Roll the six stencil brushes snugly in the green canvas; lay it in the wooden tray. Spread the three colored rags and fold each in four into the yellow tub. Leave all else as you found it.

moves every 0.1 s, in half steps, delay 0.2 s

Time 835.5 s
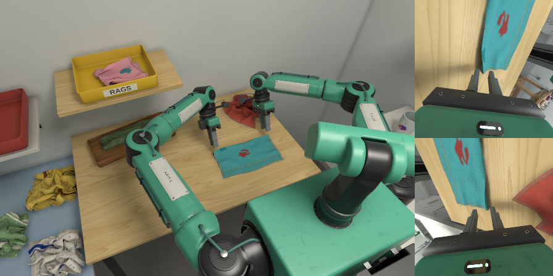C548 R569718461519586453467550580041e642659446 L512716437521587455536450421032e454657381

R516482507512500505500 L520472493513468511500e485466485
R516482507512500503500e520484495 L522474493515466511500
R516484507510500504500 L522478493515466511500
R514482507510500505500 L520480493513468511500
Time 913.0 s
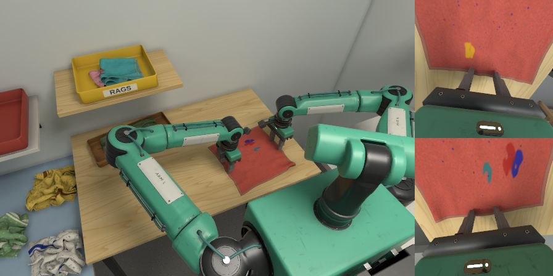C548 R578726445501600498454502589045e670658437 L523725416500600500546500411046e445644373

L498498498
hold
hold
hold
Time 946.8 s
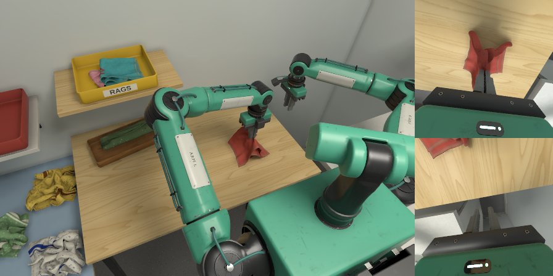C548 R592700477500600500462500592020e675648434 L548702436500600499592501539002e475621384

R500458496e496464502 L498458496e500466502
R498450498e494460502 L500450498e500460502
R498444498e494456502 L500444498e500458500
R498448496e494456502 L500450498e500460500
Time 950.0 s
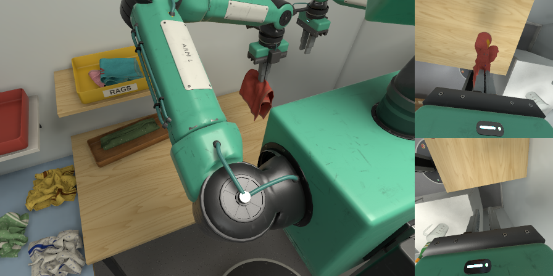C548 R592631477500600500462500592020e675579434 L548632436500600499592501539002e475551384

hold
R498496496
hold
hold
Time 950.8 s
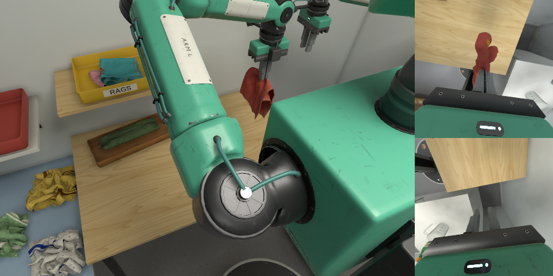C548 R592629478500600500462500592020e675576434 L549631436500600499592501539002e475549384

hold
L486484501
L474468507
L461456512
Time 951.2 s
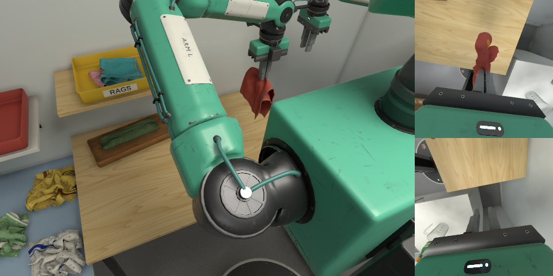C548 R592629478500600500462500592020e675576434 L548630436500600499592501539002e475549384

L453450516
L449448519502500500500
L449450521e479488483
L447456523e483490485
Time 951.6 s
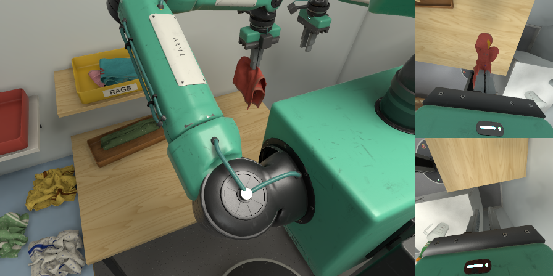C548 R592629478500600500462500592020e675576434 L540621440500600499592500539002e470547381

L445462525e483498489
L445468525e484504493
L443472527e486504495
L443478529e488508497
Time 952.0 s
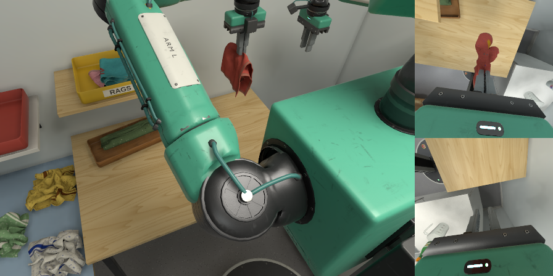C548 R593629478500600500462500592020e675577434 L528612446500600500592500539002e466545377

L441480531e492512500
L442480535e498512504
L440482539e500514506
L438484541e502516510
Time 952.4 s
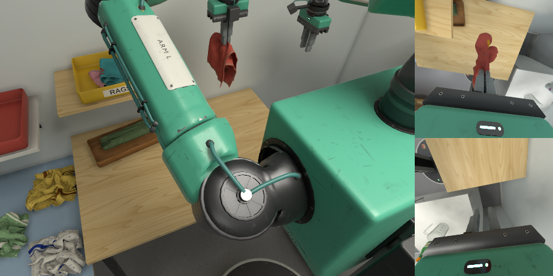C548 R592629478500600500462500592020e675576434 L516608453500600500592500539002e463546376

L438486539e507516512
L438486537502500500500e507516512
L438488533e507520514
L437490529e509518514
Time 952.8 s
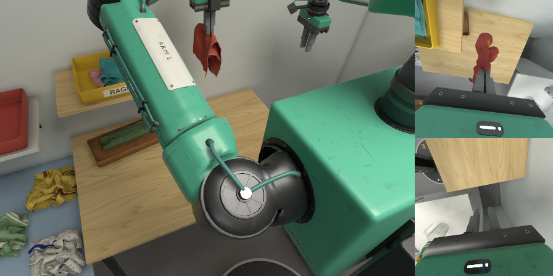C548 R592629478500600500462500592020e675576434 L503605462500600500592500539002e463548377

L437494525
L435496521
L435498515
L432502511
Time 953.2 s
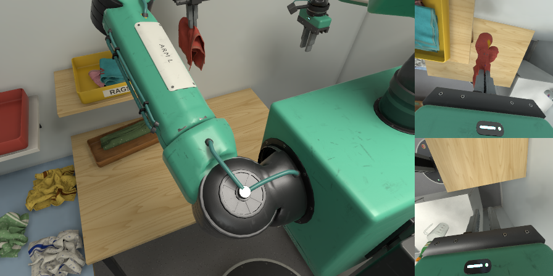C548 R592629478500600500462500592020e675577434 L490603470500600500592500539002e463551379

L430506505
L432508501
L436510499e498516506
L450508496
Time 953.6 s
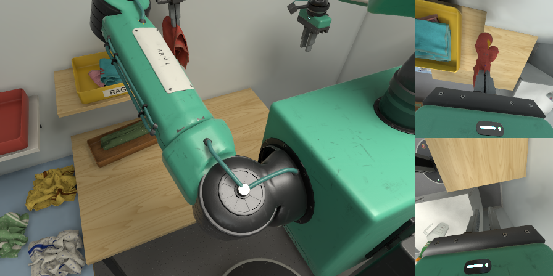C548 R592629478500600500462500592020e675577434 L475604473500600500592500539002e461555379

L466504496
L482502495
hold
hold
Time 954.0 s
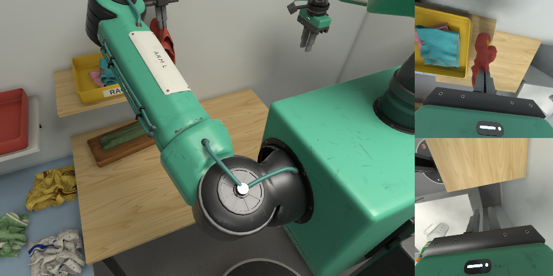C548 R592629478500600500462500592020e675576434 L465606473500600500592500539002e459557379

hold
hold
hold
L500498494
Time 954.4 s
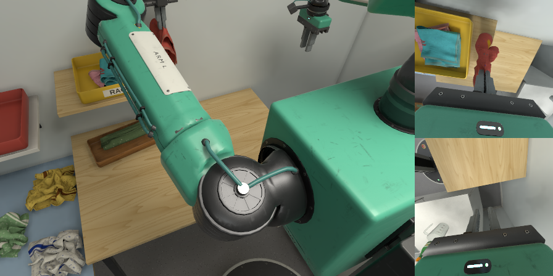C548 R592629478500600500462500592020e675576434 L465606473500600500592500539002e459557379

hold
hold
hold
hold
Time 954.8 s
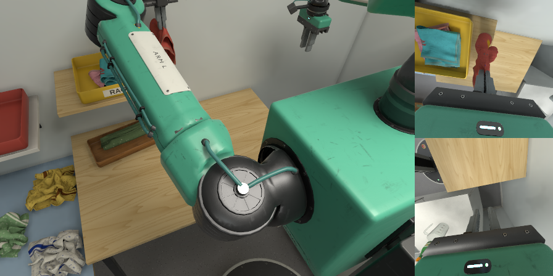C548 R592629478500600500462500592020e675576434 L465606473500600500592500539002e459557379

hold
hold
hold
hold
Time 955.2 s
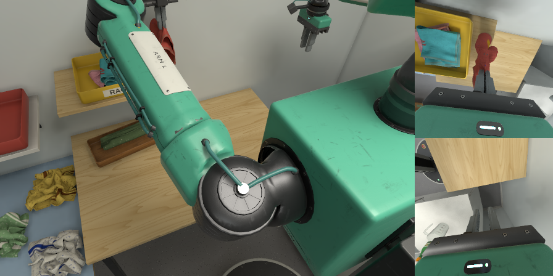C548 R592629478500600500462500592020e675576434 L465606473500600500592500539002e459557379

hold
hold
hold
hold
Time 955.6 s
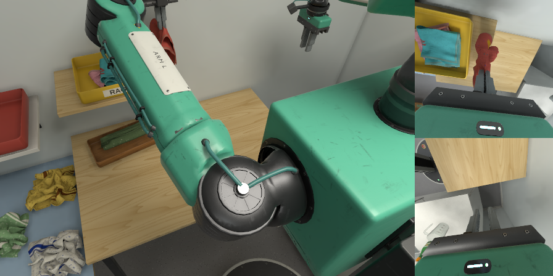C548 R592629478500600500462500592020e675576434 L465606473500600500592500539002e459557379

hold
hold
L500500492504500502500
L502500490510500504500
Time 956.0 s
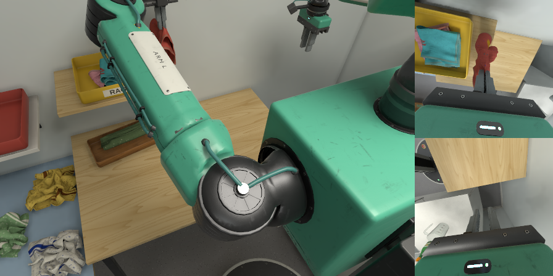C548 R592629478500600500462500592020e675576434 L465606473500600500592500539002e459557379

L501498486514500505500
L503498484518500507500
L505498484520500509500
L505498486520502509500
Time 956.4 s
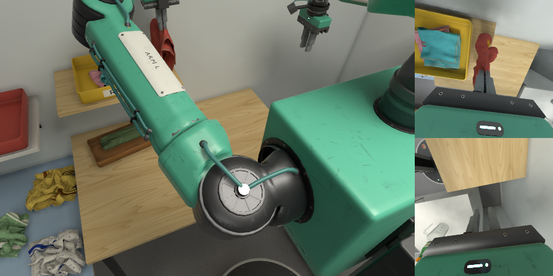C548 R592629478500600500462500592020e675576434 L466607472497600508592500539002e454555375

L505500488520502507500e479486473
L507500488520500507500
L507500486520500507500
L505498484518500507500
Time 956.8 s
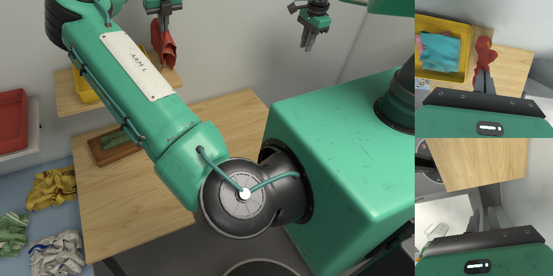C548 R592629478500600500462500592020e675577434 L467607469490597524592500538002e447551367

L505500486518500507500
L505498486520500507500
L503498488518500509500
L503500488516500507500
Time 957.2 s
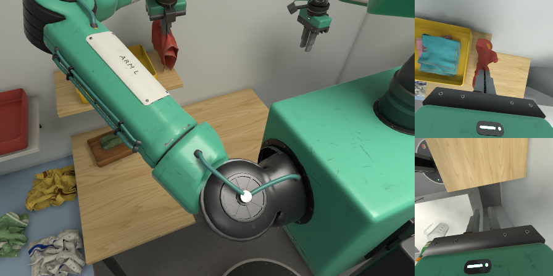C548 R592629478500600500462500592020e675577434 L469607467485591537592500538002e443548360

L504500490514500505500
L502498492510500504500e498494494
hold
L502498496
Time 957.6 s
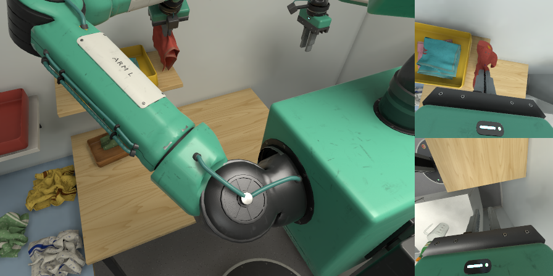C548 R592629478500600500462500592020e675577434 L470607465480586548592500538002e440546356

hold
hold
hold
hold
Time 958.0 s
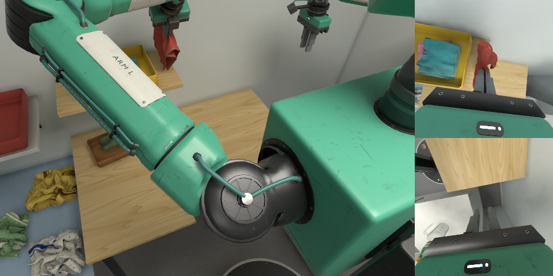C548 R592629478500600500462500592020e675576434 L470607465480585549592500538002e440545355

hold
hold
hold
hold
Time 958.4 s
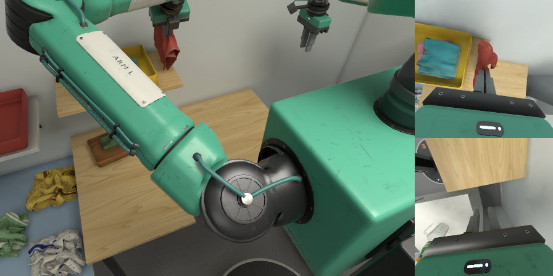C548 R592629478500600500462500592020e675576434 L470607465480585549592500538002e440545355

R482494491506498504479 L498498498498500500500
R461490482514498507500 L498498498496500498500
R441486475521496511500 L498498500492500496500
R427482472527494513500 L496498500490500496500
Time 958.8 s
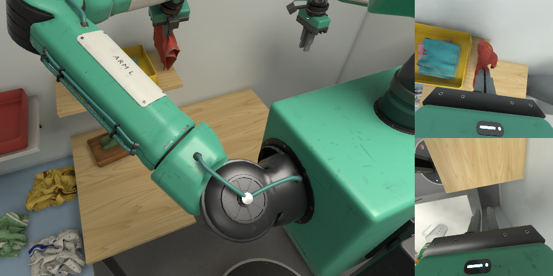C548 R590629477499600503461496592004e675576434 L470607466480586548592500538002e440545356

R420482470529494515500 L494498500490500496500
R418482470529494515500e471490513 L496496502490500496500
R421484472529494515500 L498496502492500496500
R420484470529494515500 L498496502490500496500
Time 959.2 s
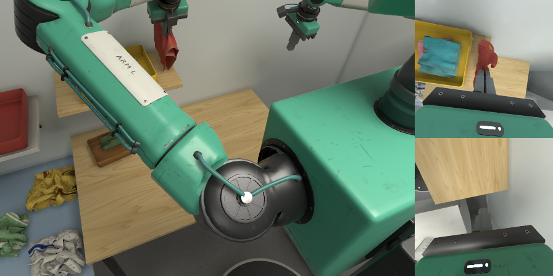C548 R574626471489597522459475588000e672576435 L469607466483590541592500538002e441546358

R420484470527494515500 L498498502490500495500
R421484472527494515500 L498498502490500495500
R421486472529496515500e447494519 L498498502490500496500
R420488470529494515500 L498496502490500496500
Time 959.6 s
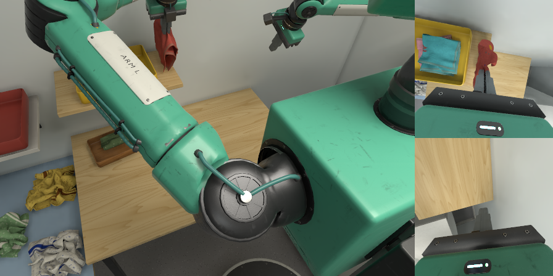C548 R557622466478588541459453578000e664574439 L469607468486593534592500538002e443548361

R423486472529494515500 L498496500490500496500e515506521
R421488472529494517500 L498496500490500496500
R418488470527494517500 L498498502490500496500
R420490470525494515500 L498498502490500495500
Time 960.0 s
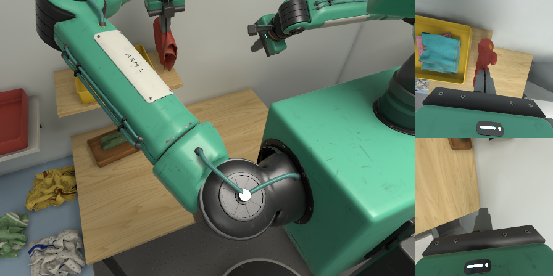C548 R540620460467574558463433564000e652573443 L468606469489596526592500538002e445549364

R418488470523494515500 L498496502490500495500
R418488470523494517500 L498498502490500496500
R418486470523492517500e422514504 L498498502490500496500
R420488470523492515500e420512500 L500496502490500496500
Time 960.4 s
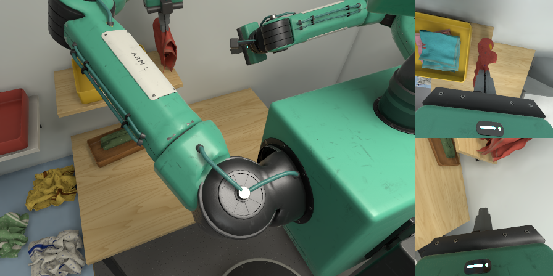C548 R522618454456558568469419550000e636576446 L468606470492598518593500538002e448550368

R421488472525494515500e420514498 L500496502490500496500
R421492474525494517500 L500496500490500496500
R425494478523492517500 L500498502490500496500
R429498483521494515500 L500498502490500496500
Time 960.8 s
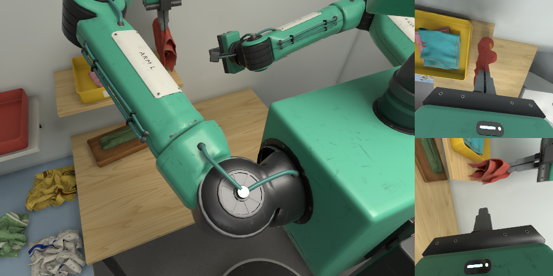C548 R504616449447540575477408533000e619579446 L467606471495599511592500538002e452553372

R432500497512496509500e441518489 L502496502492500496500
R436504509e447508489 L502496502492500496500e529512525
R453504514 L500496500494500496500
R467504512 L502496498496500498500
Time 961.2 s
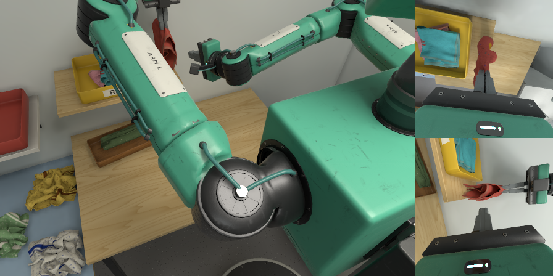C548 R488616448441526577484404521000e604584444 L467606472498600504593500538002e456555376

R484504505 L502500496
hold
R504498498
hold
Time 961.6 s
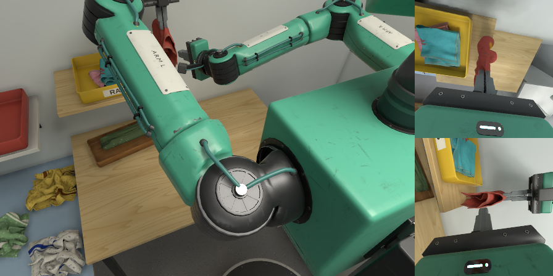C548 R481617450441526576484404521000e598584443 L466606472500600501593500538002e459555378

hold
hold
hold
hold
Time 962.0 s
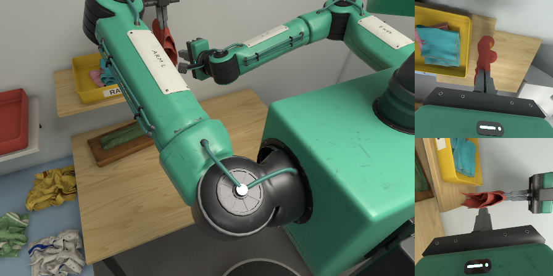C548 R481617450441526576484404521000e598585443 L467606472500600501593500538002e459555378

R506498498 L506498498
hold
hold
hold
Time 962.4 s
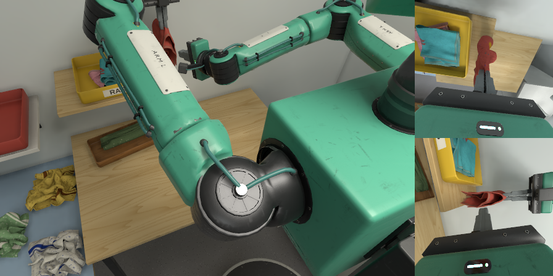C548 R482617450441526576484404521000e598585443 L467606472500600501593500538002e459555378

L502498498
hold
hold
hold
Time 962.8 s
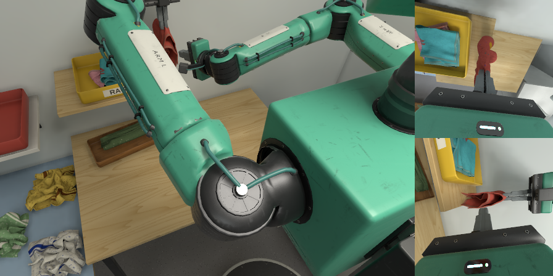C548 R482617450441526576484404521000e598585443 L467606473500600501593500538002e459555378

hold
hold
hold
R498504500502502502500
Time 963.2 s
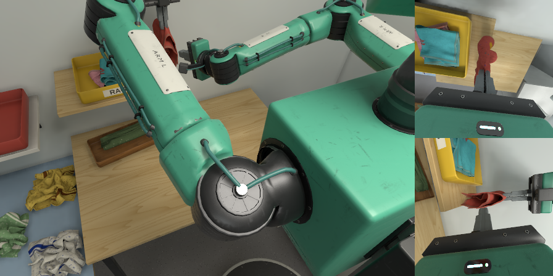C548 R482617450441526576484404521000e598585443 L467606473500600501593500538002e459556379

R492508502504504502500
R486514507506506504500
R485516511506508504500
R485516511506508504500
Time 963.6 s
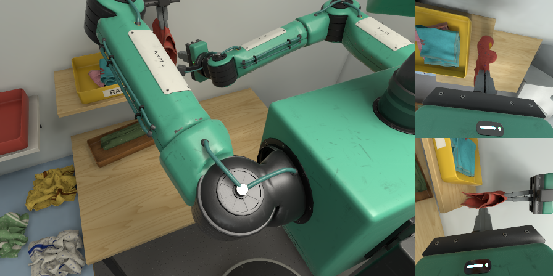C548 R480619451442524578485403519000e597586442 L467606473500600501593500538002e459556379

R485512513506508506500
R487510515506506506500
R487508517
R487506519502502500500e488506495
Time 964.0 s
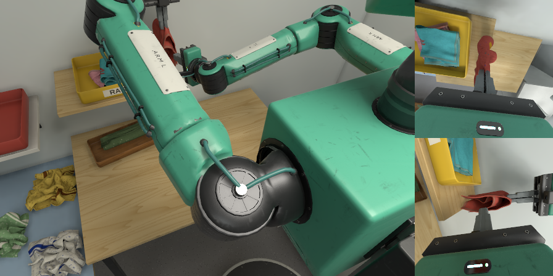C548 R476622454446519582490402516000e591590440 L467606473500600501593500538002e459556379

R487504521e486498495
R489502519
R491500518
R493498516
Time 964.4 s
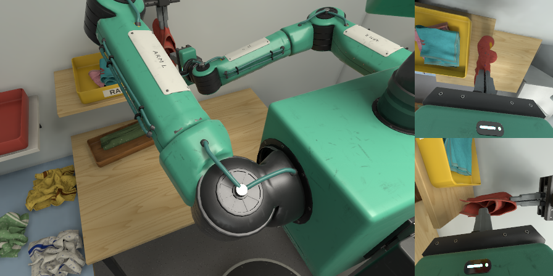C548 R473624458447517583490401514000e588591439 L467606473500600501593500538002e459556378

R496500510
R500498504
hold
hold
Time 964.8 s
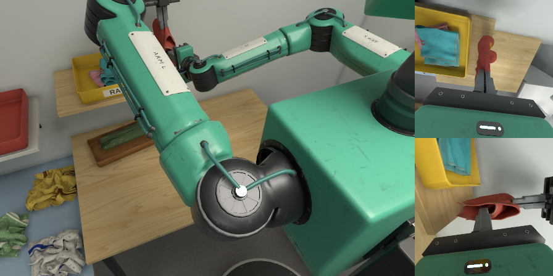C548 R471625462447517583490402514000e587592439 L467606473500600501593500538002e459556378

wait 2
R502502496
R500506492
R500508490
R498506490500500502500
R498500494
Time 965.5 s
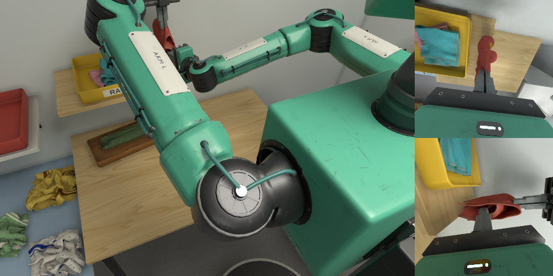C548 R471625461447517583490402514000e587592439 L467606473500600501593500538002e459556378

R500492498
R500486500
R500482500
R500482500
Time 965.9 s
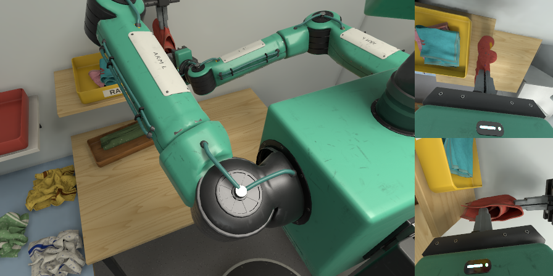C548 R470626460447517583491401514000e586593438 L467606473500600501593500538002e459556378

R502482500
R502484500
R502484500
R504484500
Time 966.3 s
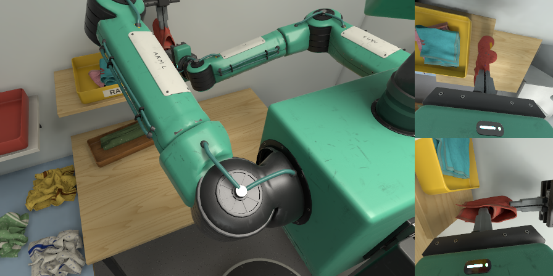C548 R469623461447517583491401514000e586592438 L467606473500600501593500538002e459556378

R504486500
R504488500
R504490500
hold
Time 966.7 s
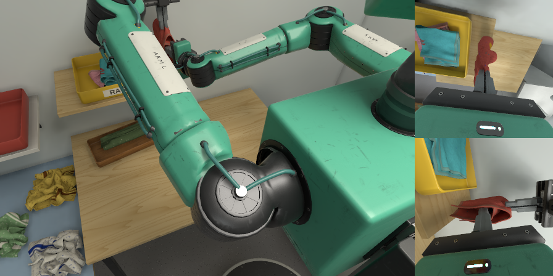C548 R469620461447517583491401514000e586590438 L467606473500600501593500538002e459556378

hold
hold
hold
hold
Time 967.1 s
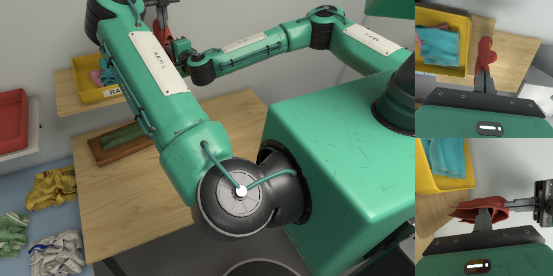C548 R469619461447517583491401514000e587590438 L467606473500600501593500538002e459556378

hold
R504494498
R504488498e500488500
R506484500e500486504
R506482500
R506482500
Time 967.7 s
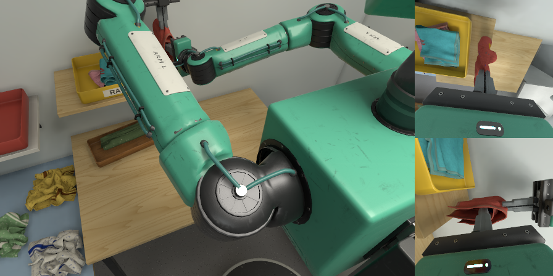C548 R470617462447517583491401514000e587588439 L467606473500600501593500538002e459556378

R506480500500498500500
R506480502
R506480502500500500500
R504482502
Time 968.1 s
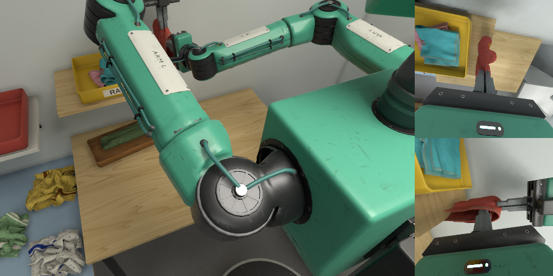C548 R470614462447517583491401514000e588586439 L467606473500600501593500538002e459556378

R504484500
R504486500
R502488498
R502492498
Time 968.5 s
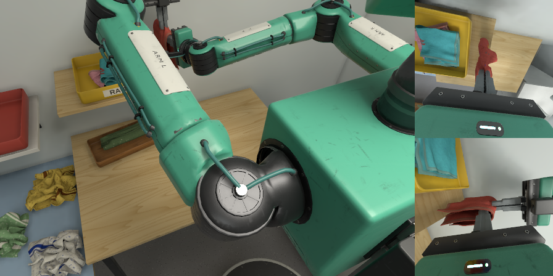C548 R471611462447517583491401515000e589584439 L467606473500600501593500538002e459556378

hold
hold
hold
hold
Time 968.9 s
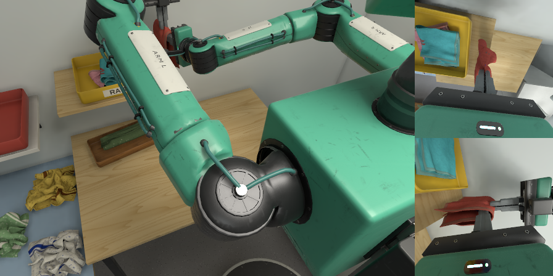C548 R470610463447517583491402515000e589584439 L467606473500600501593500538002e459556378

hold
hold
hold
hold
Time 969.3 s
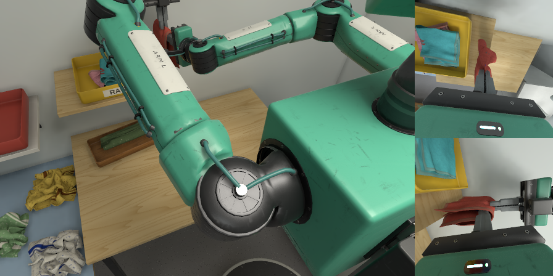C548 R471610463447517583491401515000e589584439 L467606473500600501593500538002e459556378

hold
hold
hold
hold
